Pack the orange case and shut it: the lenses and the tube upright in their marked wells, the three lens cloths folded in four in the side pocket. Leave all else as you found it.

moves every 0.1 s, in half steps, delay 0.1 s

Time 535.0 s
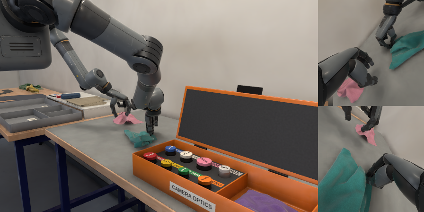C512 R493594538500600503493497600000t517537624i524552625m506551625r487540567e494503436 L455578558505600501404505471037t517480623i526427624m506426625r487460567e369467563

Rt500505500
R501502497t500506500
Rt500507499
Ri500499500m500497498
Rt500508497i500496499m500496497r500500499
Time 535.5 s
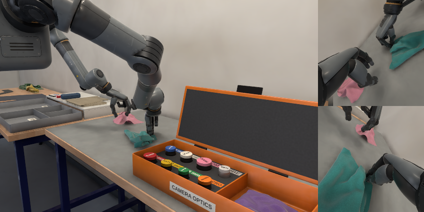C512 R493594538500600503493497600000t517540625i524550625m506549626r487540567e494503435 L455578558505600501404505471037t517480623i526427624m506426625r487460567e369467563

Rt501512495i499493497m500494496r500500497
Rt502518493i499489496m500492496
R500500500t503519493m500492496r500500497
Rr500500497
Rr500500497
Rr500500497
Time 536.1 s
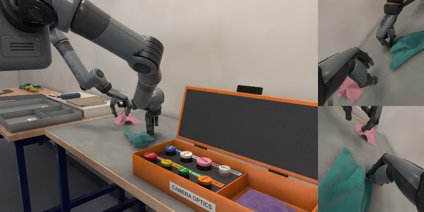C512 R493594538500600503493497600000t516542624i524550625m506546624r487540563e494503435 L455578558505600501404505471037t517480623i526427624m506426625r487460567e369467563

Ri499489496r500500497
hold
Rr500501498
R500498500r500501498
R502496499500502500500
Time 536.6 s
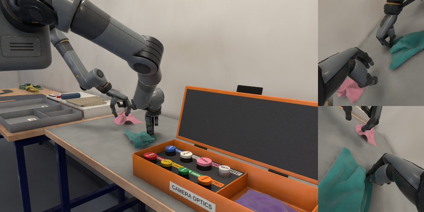C512 R493594538500600503493497600000t516542624i524550625m506546624r487541558e494503435 L455578558505600501404505471037t517480623i526427624m506426625r487460567e369467563

R505494497500506500500r500501499
R507492496498510501500
R508488495498510501500r500502499
R509486496500510500500
R508488495499510498500
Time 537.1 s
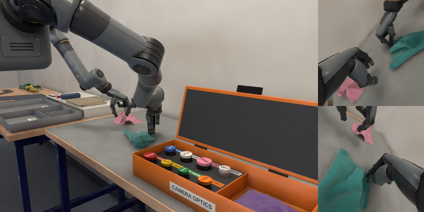C512 R495592537500600502501498600000t516542624i524550625m506546624r486543556e495504432 L455578558505600501404505471037t517480623i526427624m506426625r487460567e369467563

R505490497499508498500
R503494498500506500500
hold
hold
Rt501500500i500501500m500505501r500499502
Rr500498505
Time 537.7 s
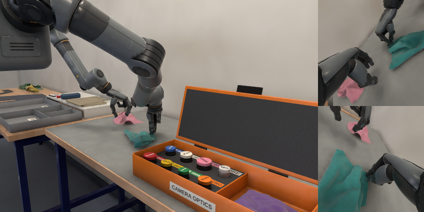C512 R496590536500600502505498600000t516542624i524550625m506546624r486543556e495505430 L455578558505600501404505471037t517480623i526427624m506426625r487460567e369467563

Rt500500499i500501500r500498507
Rr500498507
Rt500501499i500499499m500501500
Rt500503499i500498499m500500499
Rt500505499i500497499m500499499r500500499
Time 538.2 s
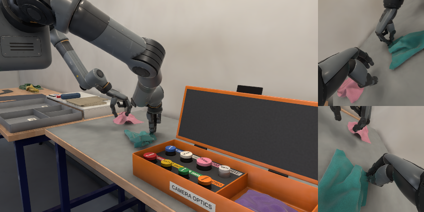C512 R496590536500600502505498600000t516541623i524553625m506551625r487540565e495505430 L455578558505600501404505471037t517480623i526427624m506426625r487460567e369467563

R502498499
R505498497500504500500r500500498
R511500495500508500500t501503499i500498499r500501498
R517500494500514500500t501502499r500500499
R523498492500518500500
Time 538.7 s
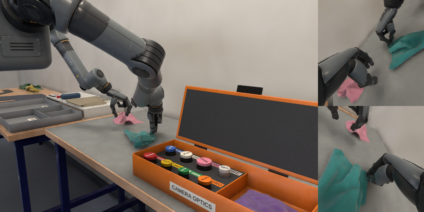C512 R498590535500600502511498599000t516542623i524553625m506551624r487541562e494506429 L455578558505600501404505471037t517480623i526427624m506426625r487460567e369467563

R528498489502522499500t500503499
R532500487502524499500t500504499i500497499m500498499
R534500486502526499500r500501499
R534498486502526499500
R532500484500526500500
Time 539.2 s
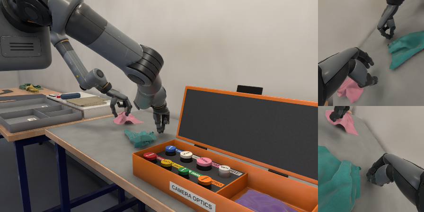C512 R507590532501600503533497594000t516542623i524553625m506551624r487541562e493511424 L455578558505600501404505471037t517480623i526427624m506426625r487460567e369467563

R532500484500524500500t501503499
R532500484500522500500
R533500481500522500500
R532500479502520499500i500498499
R532500479502520499500e501502487
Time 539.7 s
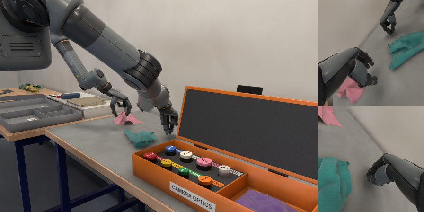C512 R516590527502600503552496585000t516542623i524553625m506550624r487541562e491514420 L455578558505600501404505471037t517480623i526427624m506426625r487460567e369467563

R530500481500520500500
R531498482500520500500
R527500483500518500500
R522500486500514500500t500503499
R514500489500510500500
